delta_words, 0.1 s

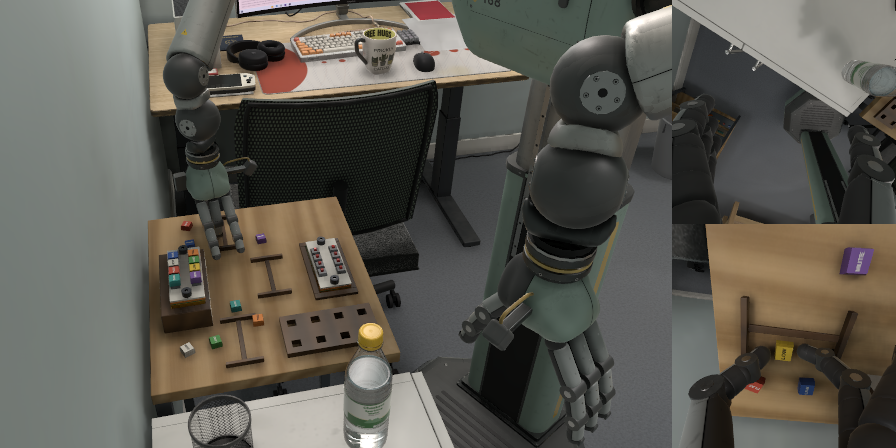R -234 791 1041, 1 100 0, 43 -1 -90, 26, tips 0 -23 145, 23 102 129, 0 21 147, -23 102 129. L 200 534 459, 0 100 0, -65 0 76, 126, tips 0 76 145, 23 -74 147, 0 -74 147, -23 -74 147. Camera 1629, 0 60 80, 100 -1 0

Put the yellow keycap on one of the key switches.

R down 1 tipaway 0 close 4t500503500i500500500m500496500r500500500 L right 0 tipaway 0
